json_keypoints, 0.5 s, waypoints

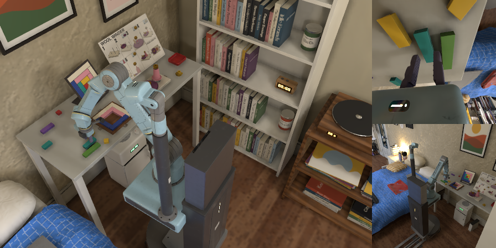R 505 73 45, 0 -1 -100, -100 3 0, 29. Base. Camera -537 758 1393, 37 -57 -73, -84 -54 -1
{"arm": {"points": [504.4, 73.7, 164.7, 529.2, 72.1, 44.7, 480.0, 73.7, 44.6]}, "base": [0.0, 0.0, 0.000]}

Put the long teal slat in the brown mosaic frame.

{"arm": {"points": [504.9, 72.7, 150.4, 531.1, 71.0, 30.4, 478.9, 72.8, 30.3]}, "base": [0.1, 0.0, 0.000]}
